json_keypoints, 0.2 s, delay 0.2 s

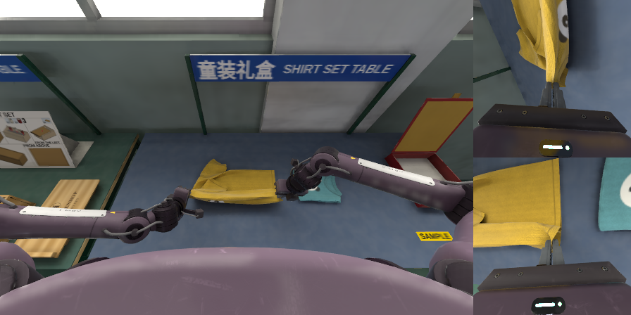R 387 -187 95, 9 17 -98, 0 -99 -17, 2. L 388 209 102, 65 0 -76, -73 31 -62, 3. Base. Head 0 54. Camera 127 0 740, 58 0 -81, 0 -100 0
{"right": {"points": [376.4, -207.4, 212.5, 387.1, -175.8, 96.7, 387.2, -197.9, 92.9]}, "left": {"points": [310.3, 209.2, 193.9, 379.5, 212.5, 95.2, 396.1, 205.4, 109.3]}, "base": [0.0, 0.0, 0.000], "head": [0.002, 0.949]}

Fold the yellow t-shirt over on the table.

{"right": {"points": [343.4, -207.5, 175.9, 347.2, -177.1, 59.5, 347.2, -196.8, 56.1]}, "left": {"points": [269.7, 209.6, 154.9, 340.6, 213.1, 57.4, 358.2, 205.5, 73.0]}}
